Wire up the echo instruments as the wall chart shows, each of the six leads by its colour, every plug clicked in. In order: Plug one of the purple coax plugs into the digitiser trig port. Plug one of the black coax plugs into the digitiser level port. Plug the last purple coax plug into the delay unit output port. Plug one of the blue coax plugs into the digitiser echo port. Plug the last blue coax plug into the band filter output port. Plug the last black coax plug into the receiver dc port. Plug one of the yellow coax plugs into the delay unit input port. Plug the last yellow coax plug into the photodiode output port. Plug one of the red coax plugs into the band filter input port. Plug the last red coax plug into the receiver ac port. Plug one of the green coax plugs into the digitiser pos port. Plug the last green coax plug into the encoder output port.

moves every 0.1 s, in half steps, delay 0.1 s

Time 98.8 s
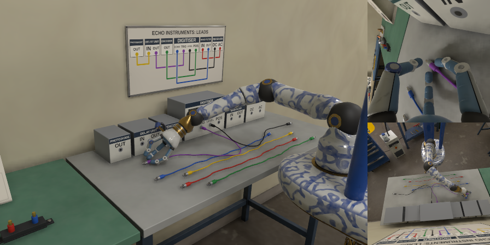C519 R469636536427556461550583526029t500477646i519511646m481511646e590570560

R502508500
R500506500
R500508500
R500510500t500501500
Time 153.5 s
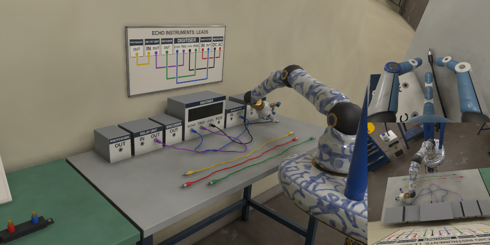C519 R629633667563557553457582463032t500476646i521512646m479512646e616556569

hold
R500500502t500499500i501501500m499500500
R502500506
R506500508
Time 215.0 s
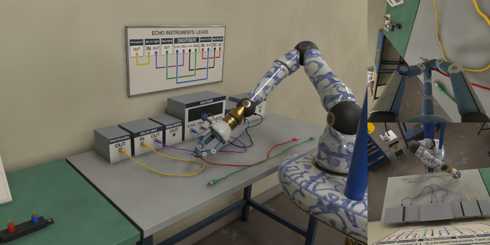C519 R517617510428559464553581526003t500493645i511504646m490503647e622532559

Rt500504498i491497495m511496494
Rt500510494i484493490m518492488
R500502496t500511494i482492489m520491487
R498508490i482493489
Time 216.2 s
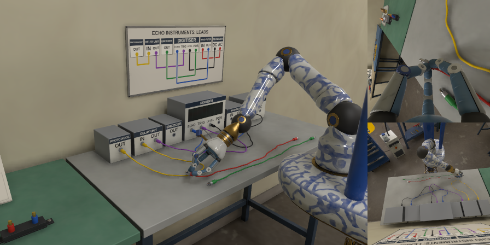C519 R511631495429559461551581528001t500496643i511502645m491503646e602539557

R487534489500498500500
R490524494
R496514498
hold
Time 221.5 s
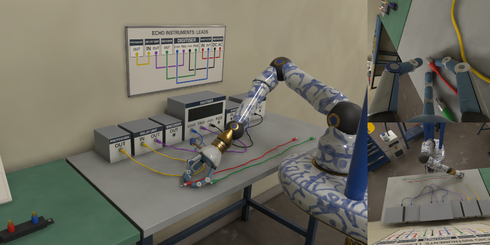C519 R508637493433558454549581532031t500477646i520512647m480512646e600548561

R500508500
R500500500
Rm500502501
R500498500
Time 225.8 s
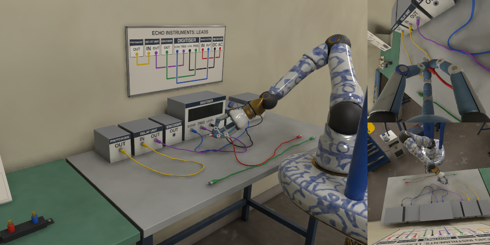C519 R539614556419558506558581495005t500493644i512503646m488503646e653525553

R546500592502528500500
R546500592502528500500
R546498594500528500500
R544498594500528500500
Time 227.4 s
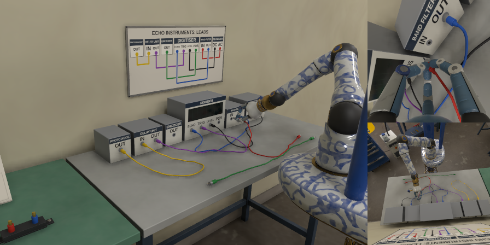C519 R576625634446558561538582457005t500493645i512504646m488503646e657535559

R507520524500508500500e485514513
R505510512
hold
hold
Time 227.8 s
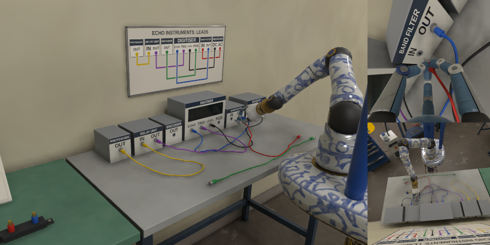C519 R578628639449558564536582455005t500494645i511504646m488504646e656537561

R500500500
hold
R496500502502500500500
R494498504504500502500t500505497m523495486
R494498506504500504500
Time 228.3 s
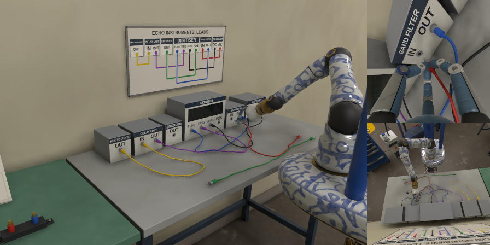C519 R577628639449557564536582456005t500494645i511504646m488504646e656538561

R494498508504500504500
R492498506
R492498506502500502500
R494498506
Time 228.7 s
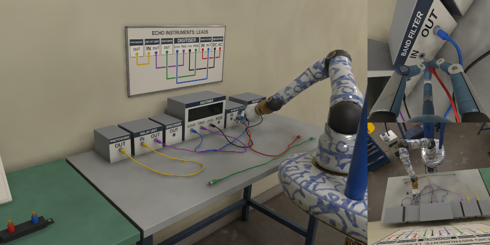C519 R576628641448554566534584458005t500493645i511504646m488504646e656540562

R494500506
R494500506t500505498
R494500506m524495486
R496498506
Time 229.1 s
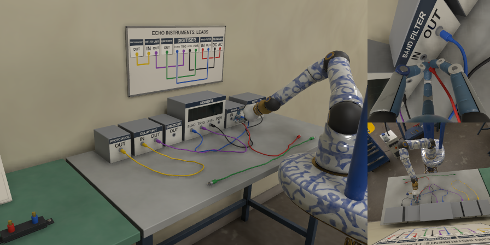C519 R575628643448554566534584458005t500493645i511504646m488504646e655541563

R496498506
R494498504
R494500504
R496500504t500504498
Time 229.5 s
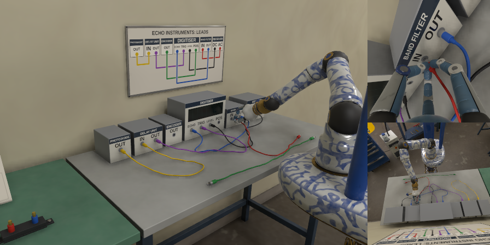C519 R574628643447554566534584458005t500494645i512504646m488504646e654541563

Ri476493486
hold
hold
R494500506
R492500510
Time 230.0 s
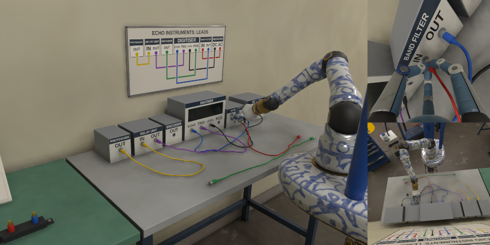C519 R573628644448554566534584458005t500494645i512504646m488504646e654541563

R491500512i476493485
R489502513
R487502515
R487502515i476493485
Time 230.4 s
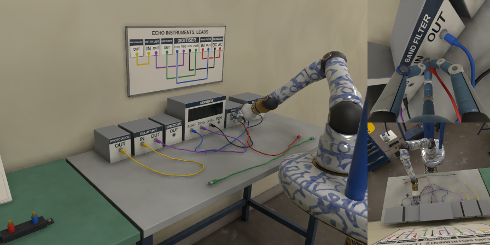C519 R572628645448554566534584458005t500494644i511505646m488505646e652542564

R491500512
Rt500508494i481490488m519490488
R496502506m519490489
R500502502t500507495
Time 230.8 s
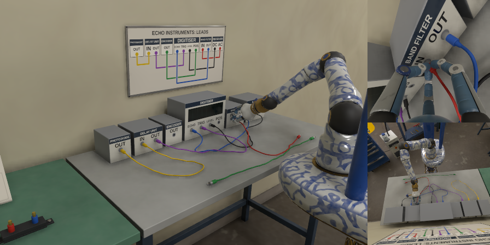C519 R572628645448554566534584458004t500496643i511505646m488505646e652542564

R502502498t500507496i480490488
R502502496
R502500498
R502500498i480492488m519493489
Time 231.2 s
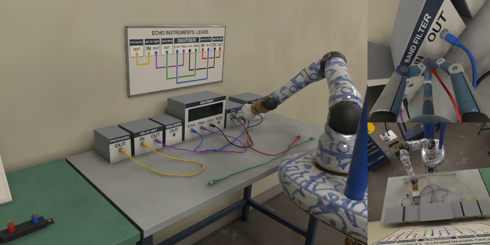C519 R572628645447554566534584458004t500495644i512504646m488504646e653542564

Ri480493488
hold
Rt500506496i484495492m515495492
Rt500502499i495498498m505498498
Rt500499500i501500500m499500500
Rt500499500i501501500m499501500
Rt500499500i501501500m499501500
Rt500498499i501501499m499502499
Rt500498499i502502499m498502499
Rt500498500
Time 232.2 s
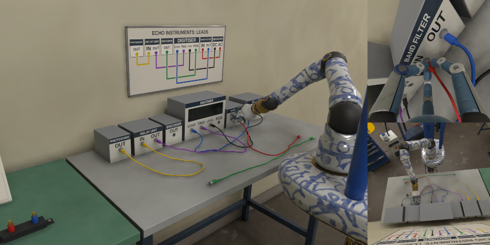C519 R573628645448554566534584458011t500491643i514505646m485505646e653542564

R502498498t500498500i502502500m498501500
R510492490t500490502i505504501m495504501
R519484479500502500500t500489502i504504501m496504501
R525466467500508500500t500490503i503504501m497504501
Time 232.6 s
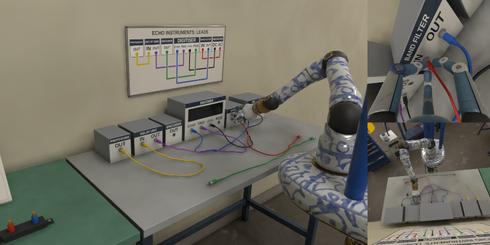C519 R575626642448554567533584458023t500483645i518509646m481509646e655539562

R530452461500514500500t500495501
R542444456500524500500t500497501
R552446452500532500500m500501500e473412441
R562464451498536498500
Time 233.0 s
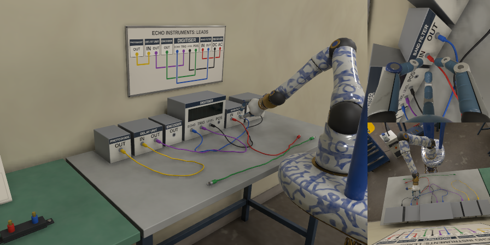C519 R584615633460553574526585453029t500478647i519511647m480511647e654523551

R566482455498538498500
R570494459498538498500
R570502459496538498500
R572504459496540498500
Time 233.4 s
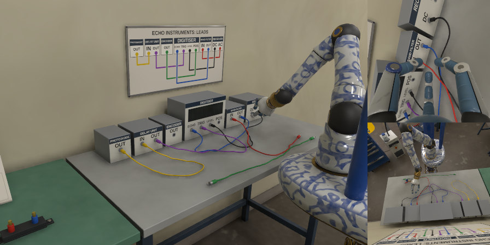C519 R600613623482555581512583446029t500477647i519511647m480511647e650513543

R572504463498540498500
R570504463498538500500
R570506463498538500500
R572506463498540498500
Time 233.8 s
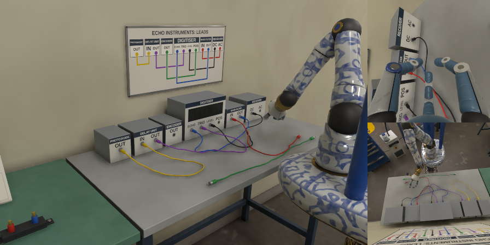C519 R616614615505556583496583444029t500477647i519511647m480511647e648509539

R572506461496540498500
R572508463496540500500
R571516467498540500500
R567532477498538500500
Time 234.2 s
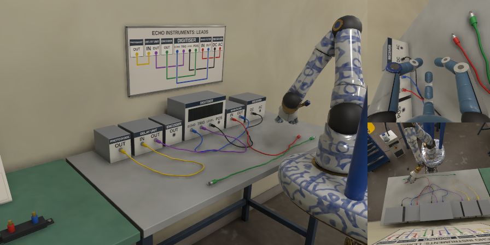C519 R632616606528558577480582446029t500477647i519511647m480511647e647508538

R557546487498534500500
R542554498500528498500
R528556507500520498500
R516548507500514500500
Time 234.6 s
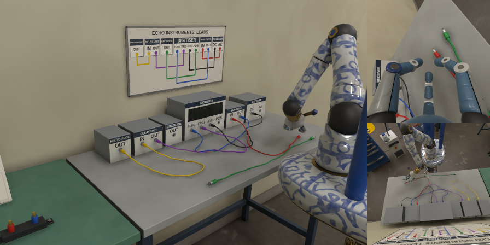C519 R643628605543558569470581450029t500477647i519511647m480511647e648518548

R510534506500510500500
R506516504
R502506500
hold
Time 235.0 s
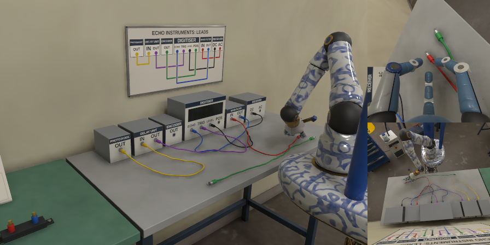C519 R644632606546558567467581452029t500477647i519511647m480511647e648522552

hold
hold
R500500504
R502500510
R504500510500502500500e510504502
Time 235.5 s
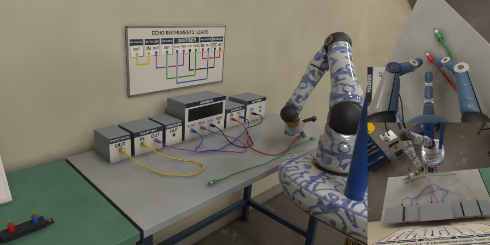C519 R644632607546558567467581452029t500477647i519511647m480511647e649522553

R506500510
R506502510500502500500
R504502510
R502500510500502500500
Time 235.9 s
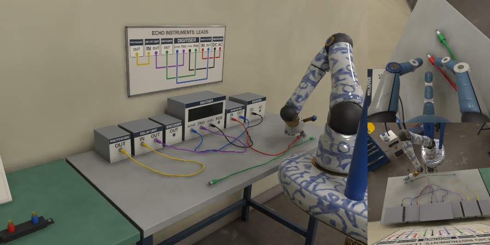C519 R646633609547558566467581452029t500477647i519511647m480511647e650524553

R504500510
R504502508
R504502510500502502500
R504504510
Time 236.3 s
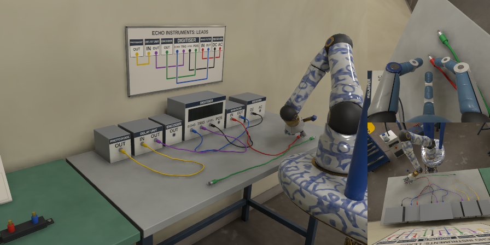C519 R647633611548559566466581453029t500477647i519511647m480511647e650524553

R504504508
R504506506
R504506506
R504508506
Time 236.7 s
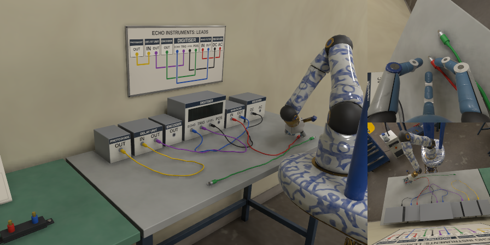C519 R648634613548559565465581453029t500477647i519511647m480511647e651525554

R504508506
R504508504
R502508504
R502508502
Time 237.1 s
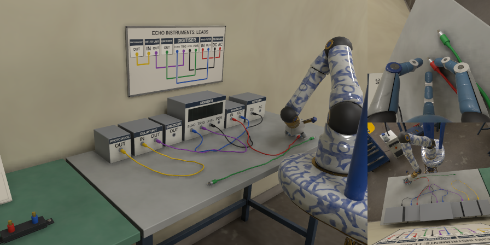C519 R648636614548559565465581453029t500477647i519511647m480511647e651527555

R500508502
R500508500
R500508500
R500506500
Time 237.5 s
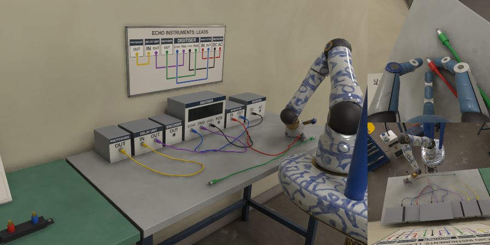C519 R648638614548559566465581453028t500477647i519510647m480510646e651529557

R500500500
Ri501503500m499503501
hold
hold
Rm499503501
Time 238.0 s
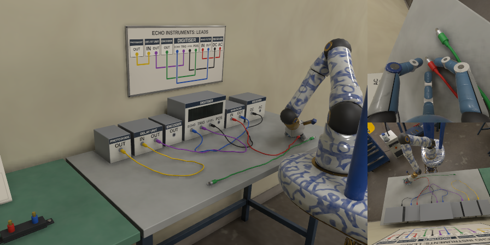C519 R648638614548559566465581453029t500477647i520511646m480510647e651529556

Ri501502501
Rt500501500i500502501m501502501
R500502500t500505500i496499500m505499500
R500506500i496498500m505498500
R500510500t500505500i496498500m505498500
R500512502t500505500i496499500m505499500
R502510502t500505500i496500501m505499500
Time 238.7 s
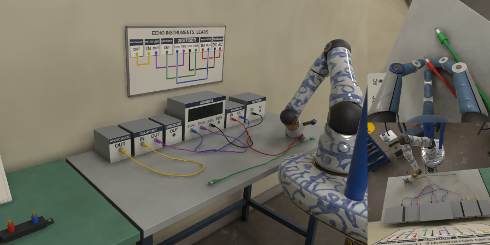C519 R648639614548558566465581453016t500484647i516506646m486505646e651530557

Rt500505500i496501501m505500501
R502506500t500505500i500504501m500503501
Rt500505500
hold
